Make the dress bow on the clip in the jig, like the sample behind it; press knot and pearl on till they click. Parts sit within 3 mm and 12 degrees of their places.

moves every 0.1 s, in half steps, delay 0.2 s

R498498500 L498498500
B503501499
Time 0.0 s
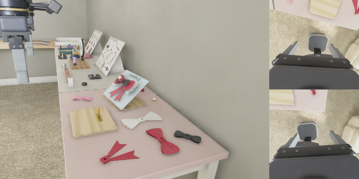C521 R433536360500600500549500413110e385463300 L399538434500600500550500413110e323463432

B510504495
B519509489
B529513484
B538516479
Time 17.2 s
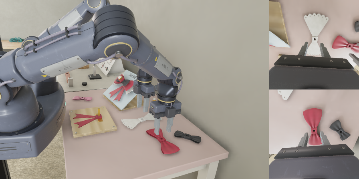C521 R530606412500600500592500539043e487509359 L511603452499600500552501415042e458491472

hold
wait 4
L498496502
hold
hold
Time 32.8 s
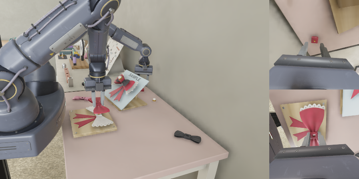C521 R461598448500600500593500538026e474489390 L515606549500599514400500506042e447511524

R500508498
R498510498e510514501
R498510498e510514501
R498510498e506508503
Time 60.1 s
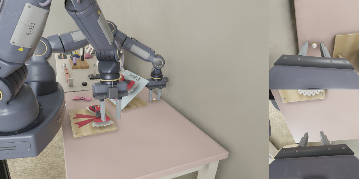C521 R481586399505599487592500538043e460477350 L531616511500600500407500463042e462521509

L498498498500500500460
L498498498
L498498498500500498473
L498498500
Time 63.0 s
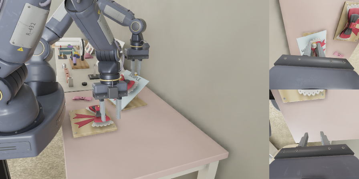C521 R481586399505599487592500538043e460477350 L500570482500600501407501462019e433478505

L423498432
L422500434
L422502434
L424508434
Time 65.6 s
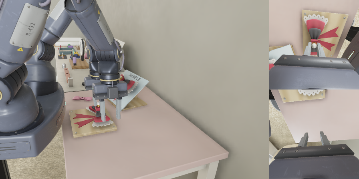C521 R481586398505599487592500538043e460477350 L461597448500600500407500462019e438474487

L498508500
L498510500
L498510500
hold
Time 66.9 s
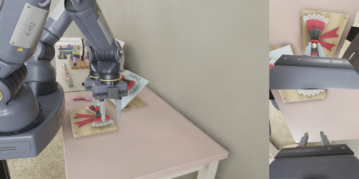C521 R481586398505599487592500538043e460477350 L461598448500600500407500462019e439475486

L498504500500500500523
hold
hold
hold
hold
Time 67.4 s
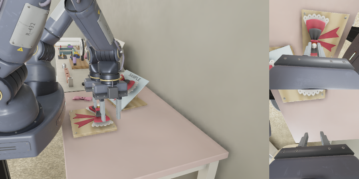C521 R481586398505599487592500538043e460477350 L461599448500600500407500462019e439475486

hold
hold
hold
L498496502
L498476502
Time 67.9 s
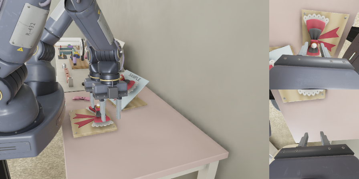C521 R481586398505599487592500538043e460477350 L461599448500600500407500462042e439475486

L498452500
L496430502
L495418508
L490418521
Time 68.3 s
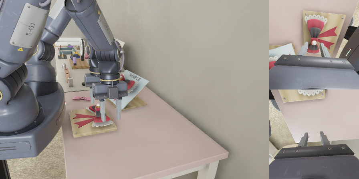C521 R481586398505599487592500538043e460477350 L461591448500600500407500462042e435473488

L484426537
L477450552
L474480560
L476496554
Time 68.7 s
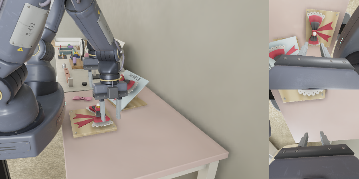C521 R481586398505599487592500538043e460477350 L459575454501600500407501462042e418466495

L484498539
L490498521
hold
hold
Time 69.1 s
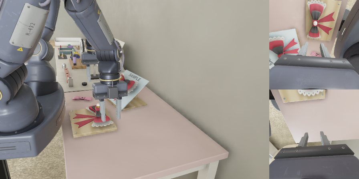C521 R481586399505599487592500538043e460477350 L454574464500600500407500462042e406464499

hold
hold
hold
hold
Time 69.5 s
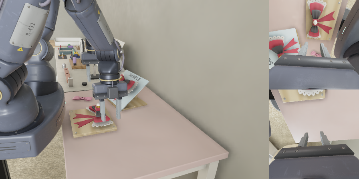C521 R481586398505599487592500538043e460477350 L454574464500600500407500462042e405464499

hold
hold
hold
hold
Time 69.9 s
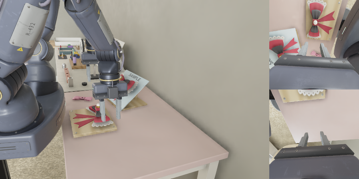C521 R481586398505599487592500538043e460477350 L454574464500600500407500462042e405464499

done
